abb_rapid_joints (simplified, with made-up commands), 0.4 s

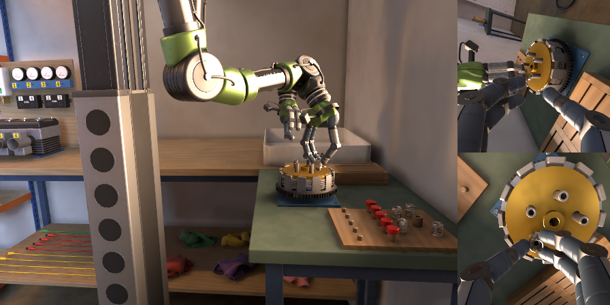R joints -45 5 92 -38 -92 -100, 425 28 962, -3 1 -100, -77 63 3, 9, tips 0 -13 145, 12 15 146, -12 12 146. L joints 23 -13 110 20 -108 -97, 362 173 1015, 9 -87 -48, -20 46 -87, 21, tips 0 20 145, 12 -18 146, -12 -18 146. Torso joints 810. Base. Camera 296 -873 1167, -13 97 -20, 99 12 -3
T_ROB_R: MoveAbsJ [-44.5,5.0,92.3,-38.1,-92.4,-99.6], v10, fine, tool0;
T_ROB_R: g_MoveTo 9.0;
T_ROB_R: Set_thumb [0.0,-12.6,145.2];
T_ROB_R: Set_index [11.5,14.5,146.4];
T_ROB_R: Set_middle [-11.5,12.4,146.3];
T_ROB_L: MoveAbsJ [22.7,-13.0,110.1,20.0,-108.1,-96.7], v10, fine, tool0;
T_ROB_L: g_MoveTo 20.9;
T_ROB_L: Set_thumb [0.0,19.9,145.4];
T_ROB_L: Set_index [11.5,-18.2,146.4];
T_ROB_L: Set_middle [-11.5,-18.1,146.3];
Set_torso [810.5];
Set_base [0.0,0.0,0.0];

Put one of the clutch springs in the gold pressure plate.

T_ROB_R: MoveAbsJ [-44.5,5.0,91.8,-38.1,-91.9,-99.2], v10, fine, tool0;
T_ROB_R: g_MoveTo 0.0;
T_ROB_R: Set_thumb [0.0,-6.9,142.7];
T_ROB_R: Set_index [11.5,8.7,144.4];
T_ROB_R: Set_middle [-11.5,9.4,145.3];
T_ROB_L: g_MoveTo 20.8;
T_ROB_L: Set_thumb [0.0,19.6,145.4];
T_ROB_L: Set_index [11.5,-18.3,146.3];
T_ROB_L: Set_middle [-11.5,-17.5,146.3];
